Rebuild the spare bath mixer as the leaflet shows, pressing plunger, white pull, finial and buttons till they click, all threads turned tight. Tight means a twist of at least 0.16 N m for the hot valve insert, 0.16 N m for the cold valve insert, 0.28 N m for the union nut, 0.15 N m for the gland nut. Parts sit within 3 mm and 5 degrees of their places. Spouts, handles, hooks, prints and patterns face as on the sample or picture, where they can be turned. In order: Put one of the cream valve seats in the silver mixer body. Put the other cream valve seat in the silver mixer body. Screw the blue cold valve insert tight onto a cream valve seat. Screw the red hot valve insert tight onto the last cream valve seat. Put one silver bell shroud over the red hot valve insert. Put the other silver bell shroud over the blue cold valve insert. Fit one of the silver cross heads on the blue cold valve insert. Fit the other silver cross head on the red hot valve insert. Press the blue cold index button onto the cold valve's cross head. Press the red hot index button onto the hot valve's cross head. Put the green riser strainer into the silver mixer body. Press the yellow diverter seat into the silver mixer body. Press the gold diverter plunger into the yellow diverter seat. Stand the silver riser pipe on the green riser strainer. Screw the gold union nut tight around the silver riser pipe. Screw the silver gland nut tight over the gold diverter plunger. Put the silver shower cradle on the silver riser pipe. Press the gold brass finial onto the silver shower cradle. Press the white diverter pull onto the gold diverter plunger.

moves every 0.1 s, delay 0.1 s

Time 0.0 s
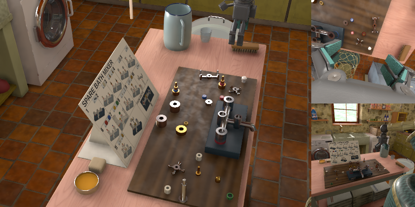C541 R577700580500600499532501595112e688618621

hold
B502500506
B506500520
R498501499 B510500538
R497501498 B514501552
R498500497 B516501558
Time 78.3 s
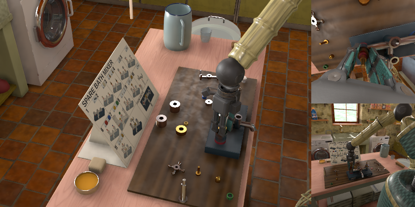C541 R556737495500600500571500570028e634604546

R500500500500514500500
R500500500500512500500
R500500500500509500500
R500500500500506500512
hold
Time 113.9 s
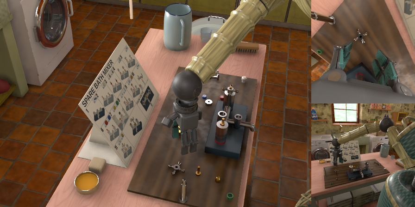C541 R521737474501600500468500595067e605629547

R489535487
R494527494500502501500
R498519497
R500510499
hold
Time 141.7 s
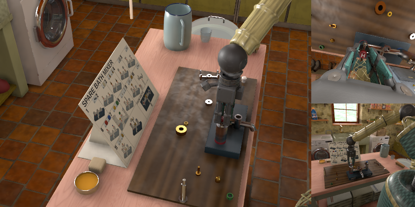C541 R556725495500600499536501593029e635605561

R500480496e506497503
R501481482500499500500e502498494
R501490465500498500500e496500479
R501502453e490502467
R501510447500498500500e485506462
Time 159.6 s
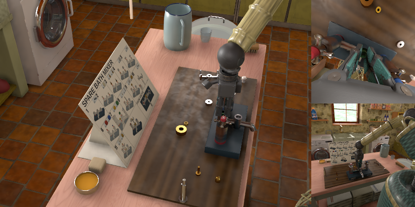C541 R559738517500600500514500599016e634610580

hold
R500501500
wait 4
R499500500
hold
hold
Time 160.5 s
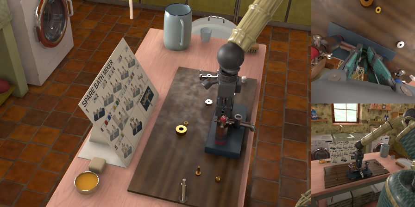C541 R559738517500600500514500599016e634610580

hold
hold
R500502500
R500503500
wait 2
R500500499500500500515
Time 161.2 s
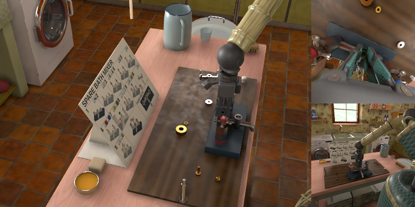C541 R559738517500600500514500599016e634610580

R500499499
hold
hold
hold
hold
R495493501500493500500
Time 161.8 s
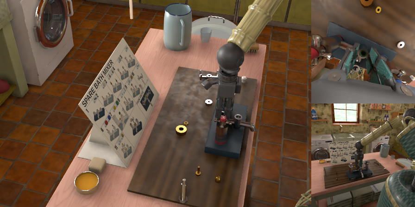C541 R559738517500600499514500599031e634610580

R489487503500484500500
R478487506500476500500
R467492508500469500500e479525524
R459501510500464500500e471533525
R457509511500461500500e468537521
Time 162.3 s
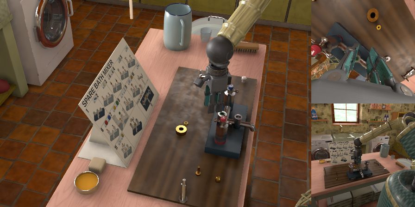C541 R548733519500600500474500597031e629616588

R459518510500461500500e467539517
R464525508500462501500e469539513
R473530506500464501500e473535511
R483530504500469501500e479530509
R491525501500477501500
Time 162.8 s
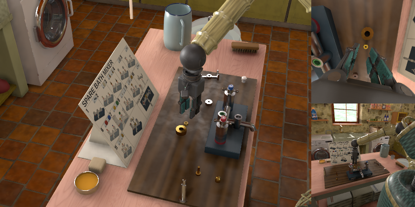C541 R529745524501600500418501557031e613637596

R497518500500485501500
R499508499500492501500
hold
R500500500500500500500
hold
R501501500
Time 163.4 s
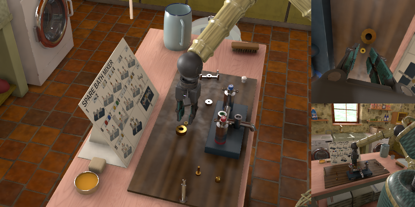C541 R528752525500600500408500540031e608643598

R501506499
R500512499
R500513500
R500511500
R501506500
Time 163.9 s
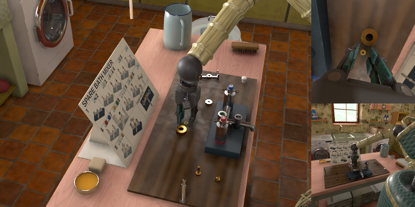C541 R528756525500600500409500540031e607645597

R501503499
hold
R500501500
R500500500500500500469
hold
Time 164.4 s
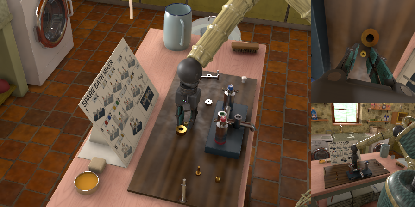C541 R528758524500600500409500540031e606645597

hold
hold
hold
hold
R500490500
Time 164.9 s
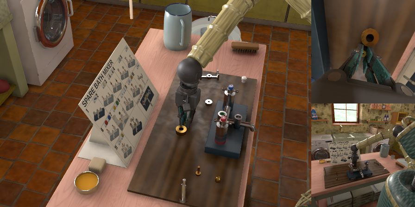C541 R528758525500600500409500540011e606645597

R502478500e507493504
R508466498e513487506
R516460495e518482506
R528460492
R538465490
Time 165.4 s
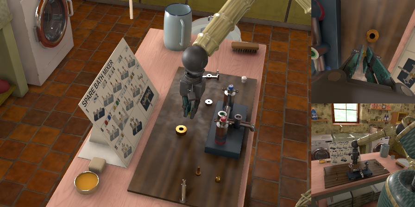C541 R533743523499600500409500540011e612640600

R545472488e527477507
R549478486e526480508
R552485486e524482506
R552492486e522484504
R547501487500499499500e517488502
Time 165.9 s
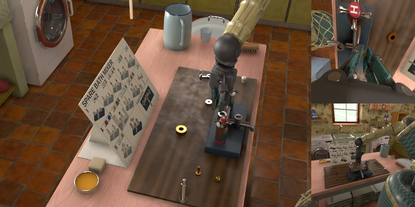C541 R558731517499600500408499540011e626627603

R540508489e511492501
R526513492
R514514496
R505510498
hold
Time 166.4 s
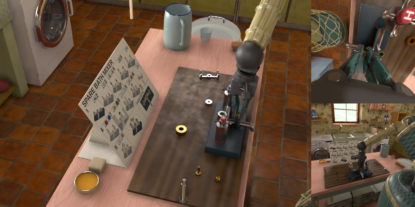C541 R573736513500600500408500540011e631623603

R500500500
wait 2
R500501500
R500502500
R500504499
R500505499
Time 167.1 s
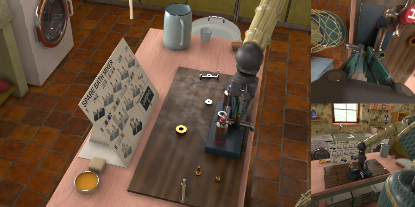C541 R573736513500600500408500540011e631624603

R500505500
R500505500
R500505500
hold
hold
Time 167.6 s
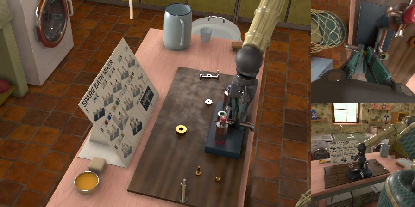C541 R573739513500600500408500540011e630624602

R500501500500500500515
R500500500
hold
hold
R500499499
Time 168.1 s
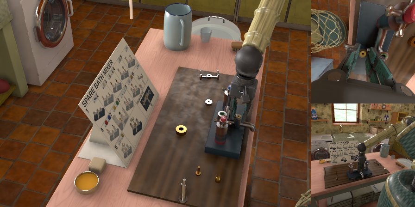C541 R573739513500600500408500540027e630624602

hold
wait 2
R500496500
R500492500499500500500
R498491499493500503500
R496494498486500506487e512515534
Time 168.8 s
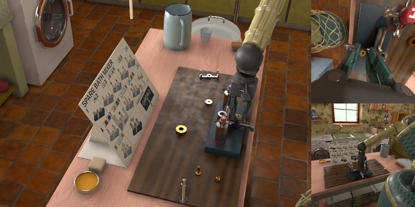C541 R573736512500600498408500539027e631624603

R496496500483500507500e513521541
R496497500483500507500e514523541
R496497498483500507500e514524539
R496497498483500508500e514526537
R495497499483500508500e513528537
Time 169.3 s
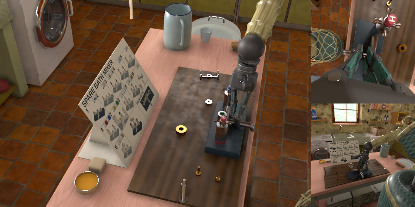C541 R570734512487594468408501539014e637634622

R496498500484500507500
R497500500490500504500
R500504499
R500506498499500500500
R500508499
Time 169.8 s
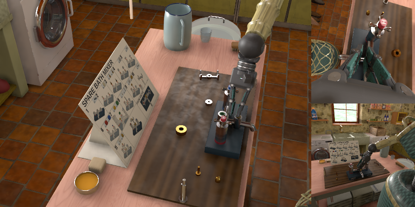C541 R569735512480585452408501539014e641644635

R500508500
R500510499
R499509498
R499509498
R498510498
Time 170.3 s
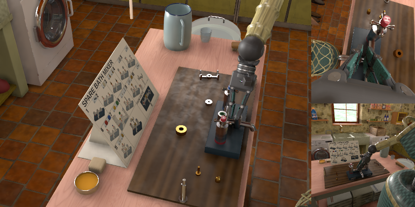C541 R569737512480585451408501539013e640645634

hold
hold
R498507500
R498503500
R499499501
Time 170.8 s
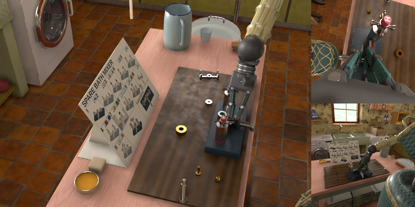C541 R569737511480585451408501539013e640645634

R499493501
R500486500
R500482500e507498503
R500488500e504500503
Re501501501
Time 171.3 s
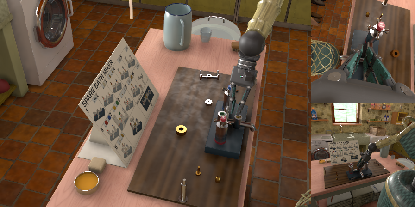C541 R569731512480585451408501540014e642644635

hold
hold
R501490499501500500500
R500480499502500500500
R498470495504500498500
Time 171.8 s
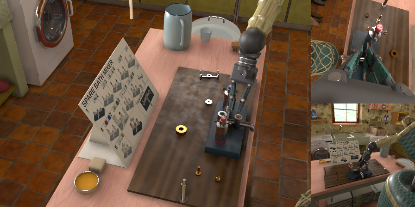C541 R569729512480585452408500540014e643643635

R493464490506500497500e496482482
R485467479508500497500e484477469
R478476468508500497500
R473488461508500496500
R472499459508500496500
